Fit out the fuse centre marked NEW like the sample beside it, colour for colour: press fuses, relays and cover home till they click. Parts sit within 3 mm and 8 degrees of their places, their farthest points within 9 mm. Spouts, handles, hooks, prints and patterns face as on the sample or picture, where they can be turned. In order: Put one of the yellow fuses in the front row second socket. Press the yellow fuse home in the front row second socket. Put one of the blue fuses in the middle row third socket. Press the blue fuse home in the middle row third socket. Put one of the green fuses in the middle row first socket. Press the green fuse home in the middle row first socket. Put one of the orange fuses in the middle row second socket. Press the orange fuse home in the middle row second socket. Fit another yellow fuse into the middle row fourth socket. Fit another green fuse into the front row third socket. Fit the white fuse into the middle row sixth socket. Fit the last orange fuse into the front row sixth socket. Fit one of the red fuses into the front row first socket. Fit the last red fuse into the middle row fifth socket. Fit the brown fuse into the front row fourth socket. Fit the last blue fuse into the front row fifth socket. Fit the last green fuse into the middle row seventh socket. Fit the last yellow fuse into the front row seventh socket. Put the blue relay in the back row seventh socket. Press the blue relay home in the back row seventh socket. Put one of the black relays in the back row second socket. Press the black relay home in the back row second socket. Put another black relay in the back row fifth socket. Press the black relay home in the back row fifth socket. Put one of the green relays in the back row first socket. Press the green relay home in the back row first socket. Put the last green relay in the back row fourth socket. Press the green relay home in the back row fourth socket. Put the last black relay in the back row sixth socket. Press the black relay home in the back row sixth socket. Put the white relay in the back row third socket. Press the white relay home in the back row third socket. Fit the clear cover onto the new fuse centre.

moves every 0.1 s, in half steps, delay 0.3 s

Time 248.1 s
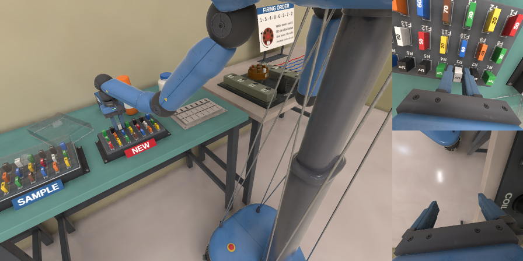C536 R660643515500600500426500567094e617607453 L399637453500600500417500444025e467585411

L500470500
L500480500
hold
L500498500
L500498500500500500475
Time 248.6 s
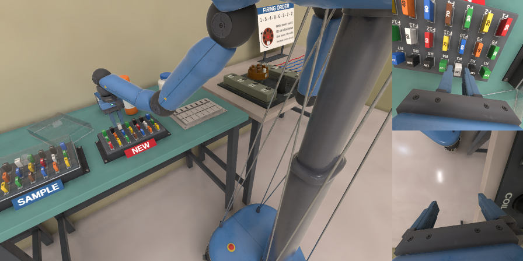C536 R660643515500600500426500567094e617607452 L399631453500600500417500444025e466584412

hold
hold
hold
hold
hold
L500502500
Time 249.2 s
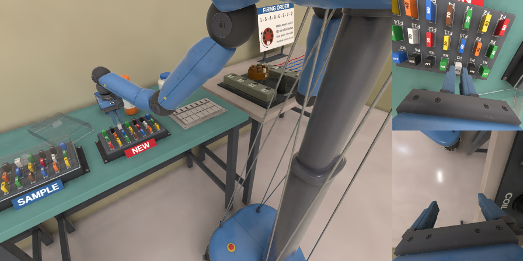C536 R660643515500600500426500567094e617607452 L399630453500600500417500444009e466584412

L500512500
L500522500
L502526499
L500532500
L499542498
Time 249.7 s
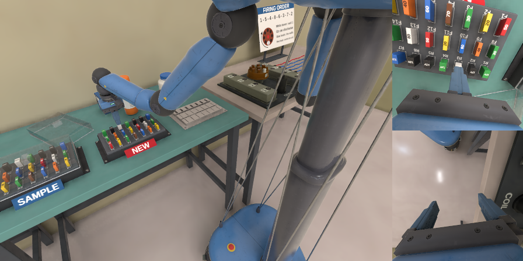C536 R660643515500600500426500567094e617607452 L399631453500600500417500444000e466584412

L499548498
L499550498
hold
hold
hold
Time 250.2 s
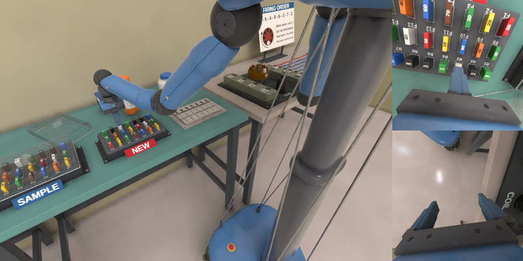C536 R661643515499600500426499567094e617607452 L399633453498600501417499444000e466584412

L500518500
L500498500
L500490500
L500484500501502502540
L500476500504506502500
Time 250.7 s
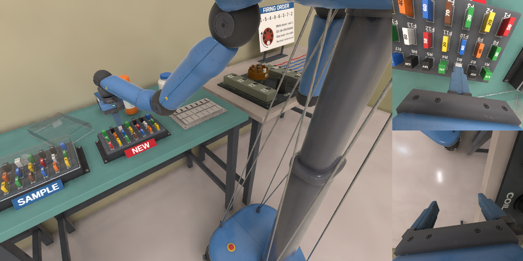C536 R660643515499600500426500567094e617607452 L399633453499600500417500444000e466584412

L496470501510512503500
L488464504514518505500
L480462507518524507500
L477462510520528507500
L480466510520528507500
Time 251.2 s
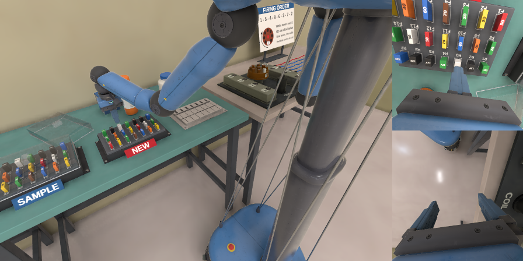C536 R660643515499600500426500567094e617607453 L398627454498600505414501450000e466584411

L482470509520528507500
L483476508522528509500
L483484508522526509500
L486494508519524505500
L488498507514518505500
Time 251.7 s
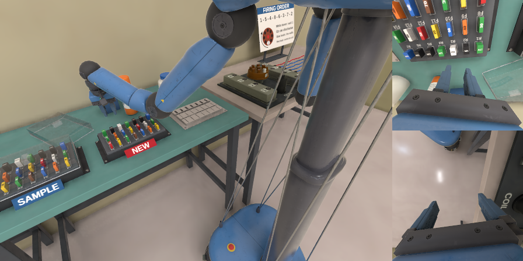C536 R660643515500600500426500567094e617607453 L392618456496597525403502475039e464584408

L492500503510512503500
L496500501
hold
hold
hold
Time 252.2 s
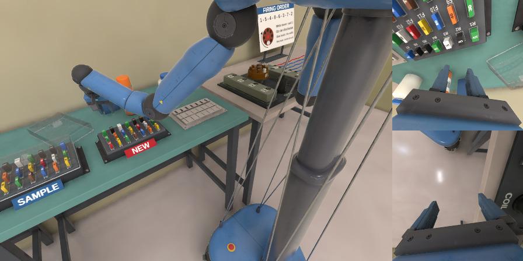C536 R660643515500600500426500567094e617607452 L389616458497592540400500492040e461583404

hold
hold
L502502499
hold
hold
hold
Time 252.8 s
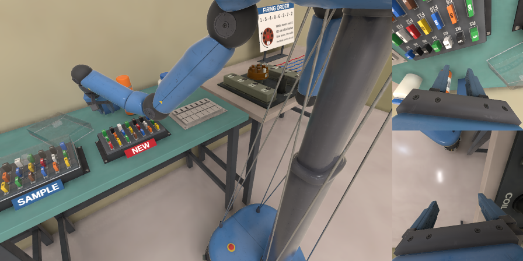C536 R660643515500600500426500567094e617607452 L389616458497592539400500492040e461583404

B500501500
B499503498
B498507496
B497512494
B496516492
B495519490
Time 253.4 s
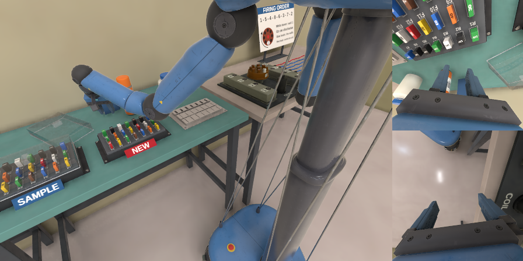C536 R660643515499600500426500567094e616607452 L389616458497592539400500493040e461583404

B494523488
B493526486
B492529484
B492532483
B492536481
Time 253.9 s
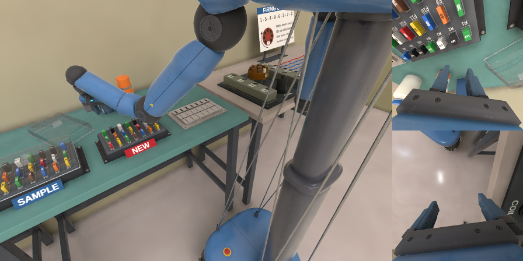C536 R657643503499600500429500570094e612607443 L384616457499592539400500496040e455583401

B491539480
B490541478
B489543477
B489545476
B488548475
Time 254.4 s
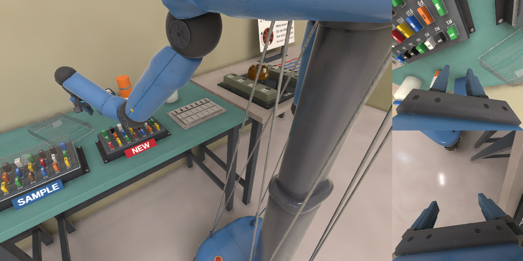C536 R651643482499600500434500575094e602607426 L375616456501592539400500504040e443583395

B488549474
B488550473
B488551473
B488553473
B487553472
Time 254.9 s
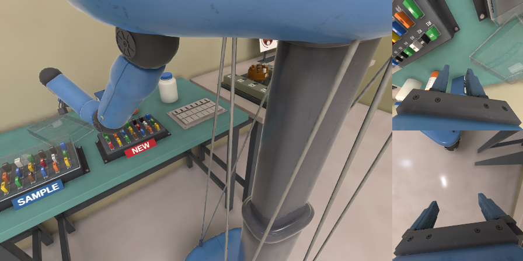C536 R639643451499600500442500582094e583607400 L363616455506592539401500514040e421583387

B487553472
B487553472
B488553472
B488553472
B488551473
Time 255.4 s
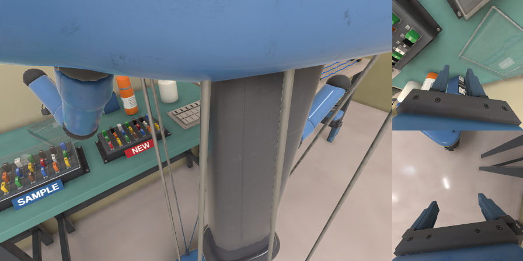C536 R624643422500600500452500587094e562607377 L349616456510592538403500525040e400583382

B488550474
B488549474
B488547475
B489544476
B490542477
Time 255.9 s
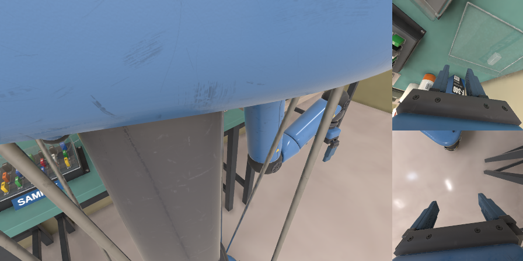C536 R606643396500600500461500592094e540607357 L336616458514592537406500535040e379583379

B490540479
B491538480
B491535482
B492532483
B493528485
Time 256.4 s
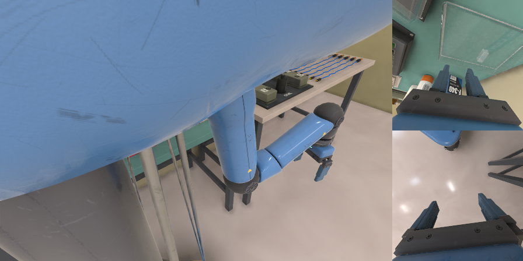C536 R591643377500600500469500595094e524607345 L327616461517592536409500543040e366583378

B494525487
B494521489
B495518490
B497514492
B498510495
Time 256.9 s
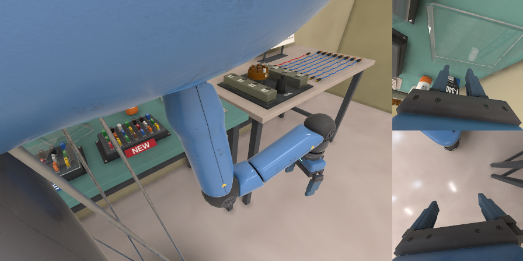C536 R578642364500600500474500597094e509607335 L320616463519592535412500548040e353583379

B498506497
hold
hold
hold
hold
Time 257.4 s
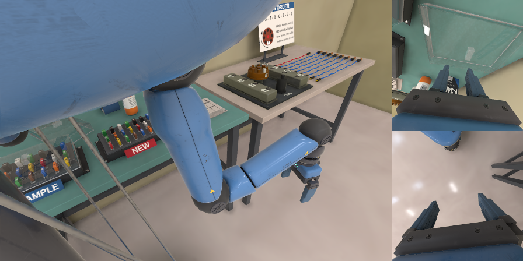C536 R573642359500600500476500597094e503607331 L318617464520592534413500550040e348583379

hold
hold
L492508503
L488516507
L484524512
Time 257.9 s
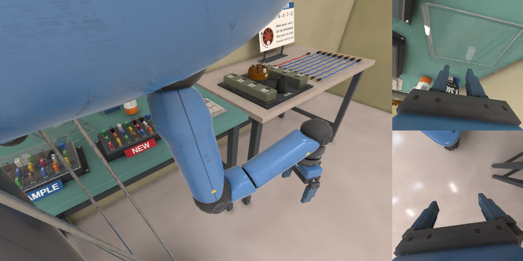C536 R574643359500600500476500597094e503607331 L318616464520592534413500550040e348583379

L479530516
L476534518
L477534515
L481526512
L486518508498500501500
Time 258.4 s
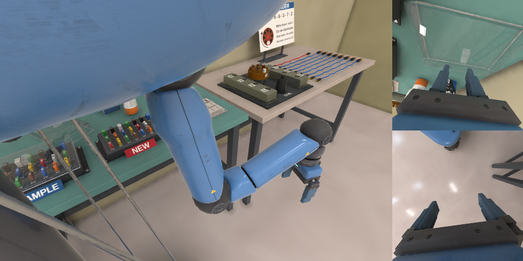C536 R574643359500600500476500597094e503607331 L314623468520592534413500550040e346581381

L492508503
hold
hold
L500498500
L500500500
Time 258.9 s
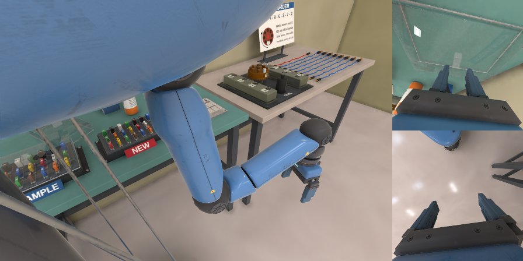C536 R574643359500600500476500597094e503607331 L310628470520592533413501550040e343576384

L502508499
L503518498
L504528499
L504534499
L502530499
L499522498
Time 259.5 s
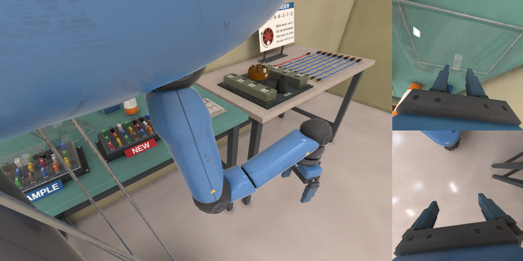C536 R574643359500600500476500597094e503607331 L310630470520592533413500550040e343577384

L499512498
L500506500
hold
hold
L502500499500500500470
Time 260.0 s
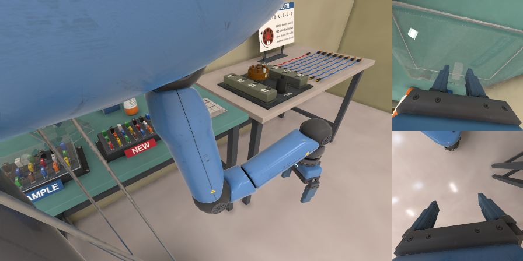C536 R574643359500600500476500597094e503607331 L311637470520592533413500550040e343577384

hold
hold
hold
hold
hold
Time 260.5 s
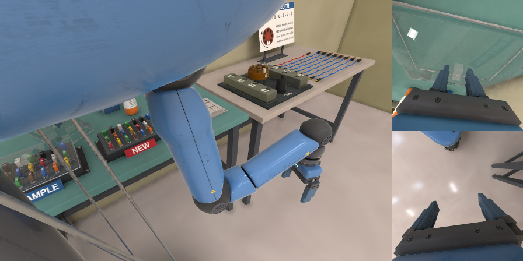C536 R574643359500600500476500597094e503607331 L311638470520592533413500550037e343577384

L499496498
L499490498
L498478501
L500458500
L500438500
L502424499
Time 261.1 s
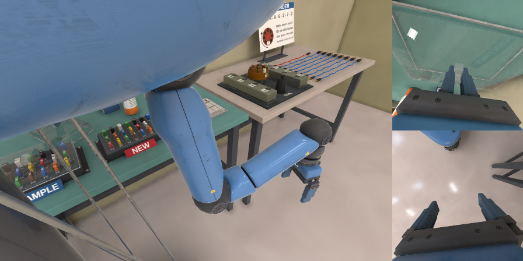C536 R574643359500600500476500597094e503607331 L311637470520592533413501550018e343577383

L502416499
L512426499502498499500
L526442495502494499500
L547464489500486500500
L566478487500480500500
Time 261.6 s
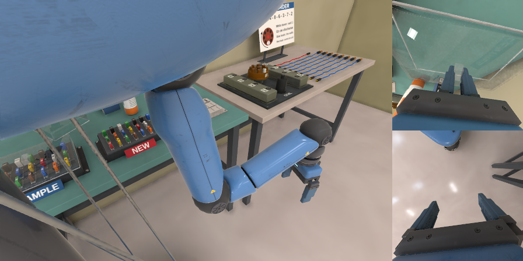C536 R574643359500600500476500597094e503607331 L311620470519592533413500550018e343577384

L583490484500474500500
L592496482500472500500
L597498481500472500500
L594498481500472500500
L594500481502472499500
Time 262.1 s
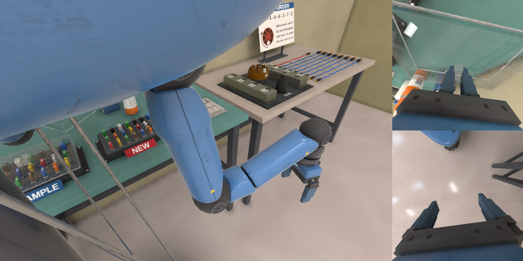C536 R574643359500600500476500597094e503607331 L325611467514592536406500535018e353586379

L594500481500472497500
L594498481499472498500
L594498481500470500500
L594498481500470500500
L594498481499472498500
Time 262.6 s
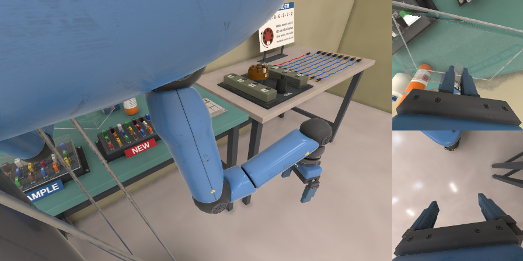C536 R574643359500600500476500597094e503607331 L352611462503592539400500507018e369596371

L594500481500472497500
L593500479502472499500
L594498478500472500500
L594498478500472500500
L593498479500472500500
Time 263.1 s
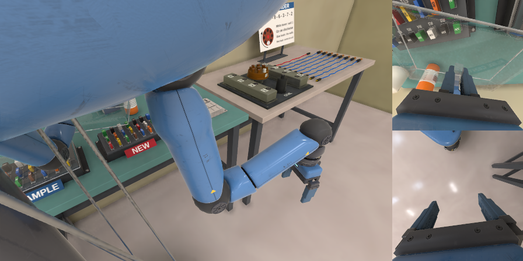C536 R574643359500600500476500597094e503607331 L378611456492592538402500478018e382599366

L588498480499472498500
L573500484500478497500
L556504487502484499500
L534516492500490500500
L515528496
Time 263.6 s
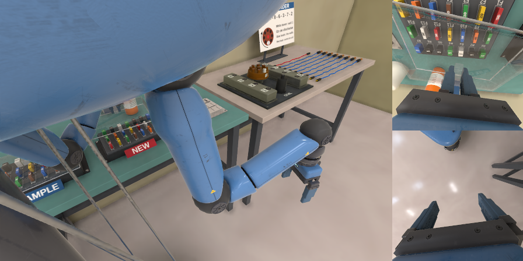C536 R574643359500600500476500597094e503607331 L404611450481592534412500452018e394599365

L503528498
L499520498
L500508500
L500500500500498500500
L502498499
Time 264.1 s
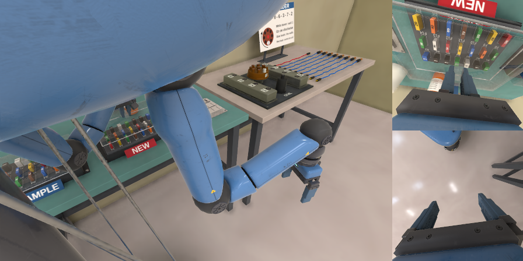C536 R574643359500600500476500597094e503607331 L413617448478592532417500445018e397599363

hold
hold
hold
L499506498
L499516498500500497500
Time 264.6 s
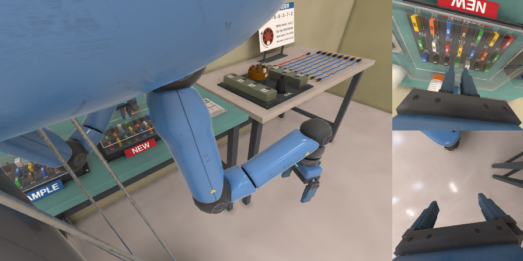C536 R574643359500600500476500597094e503607331 L413618449478592532417500444018e397599364

L499524498
L500530497500500500500
L502528499
L500522500
L500516500
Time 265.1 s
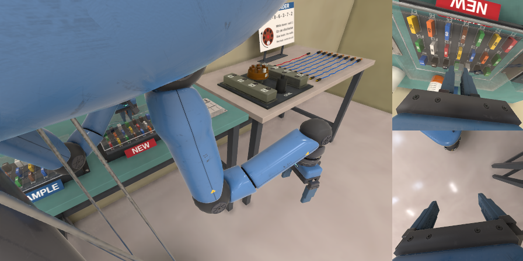C536 R574643359500600500476500597094e503607331 L413623448479592532417501444018e396600361

L502512499
L502510499
L499512498
L497516500
L498524501
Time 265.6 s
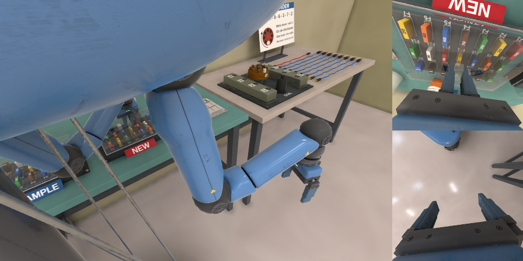C536 R574643359500600500476500597094e503607331 L413628448479592532417501444018e396601360

L497530502
L497536502
L497536502
hold
hold
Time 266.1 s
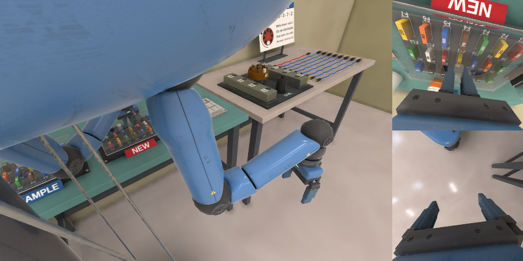C536 R574643358500600501476499597094e503607331 L413629449478592533417501444019e396600360

L497524500
L499512498
L499500498
L499492498
L499490498
hold
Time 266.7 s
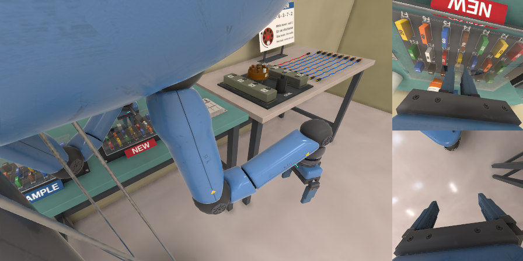C536 R574643359500600500476500597094e503607331 L413629449478592533417500444019e396601360

hold
L499492498
L499496498500500500515
hold
L499498498
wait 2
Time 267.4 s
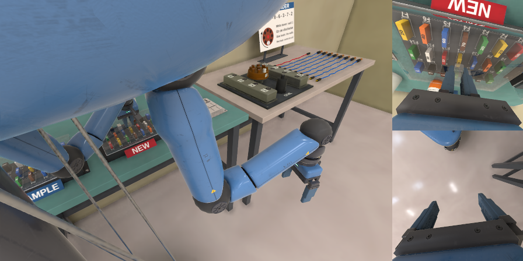C536 R574643359500600500476500597094e503607331 L413629449478592532417500444018e396601360

hold
L502500499500500500515
L502492499
L500482500500500500523
L501466502
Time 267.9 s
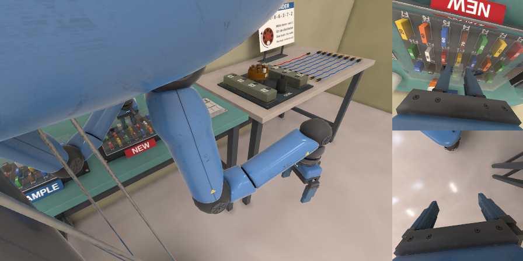C536 R574643359500600500476500597094e503607331 L413629448479592532417500444034e396601360

L505450504500500500528
L515438509
L521436514500500500510
L523442517
L521454514
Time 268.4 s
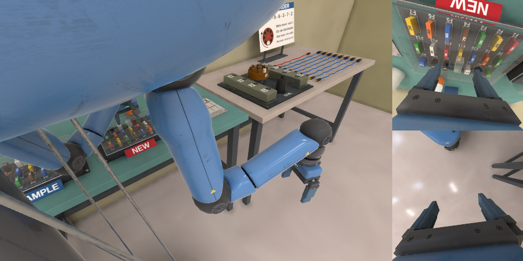C536 R574643359500600500476500597094e503607331 L413621449479592532417501444084e397599363

L513470507
L505484504
L501492502
hold
L500500500
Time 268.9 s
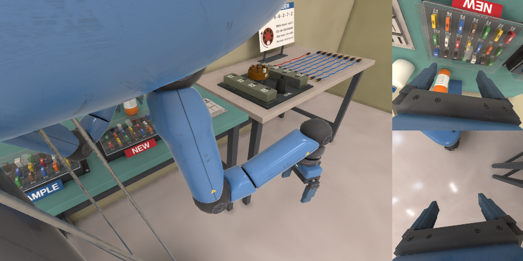C536 R574643359500600500476500597094e503607331 L419607452479592532417500444094e402594371

hold
hold
hold
hold
hold
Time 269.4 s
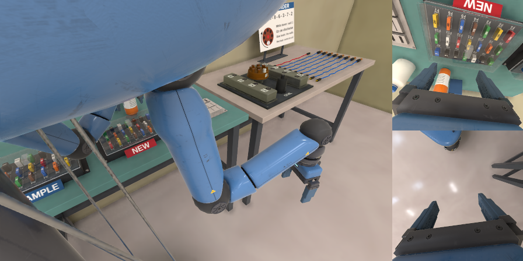C536 R574643359500600500476500597094e503607331 L419606453479592532417501444094e402593371

hold
hold
hold
hold
hold
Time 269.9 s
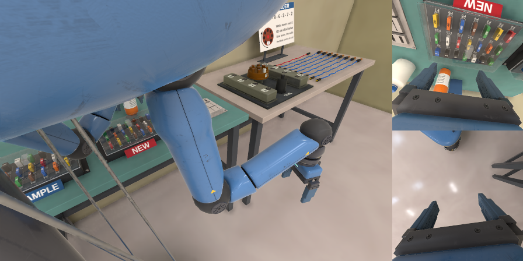C536 R574643359500600500476500597094e503607331 L419606453479592532417501444094e402593371

done
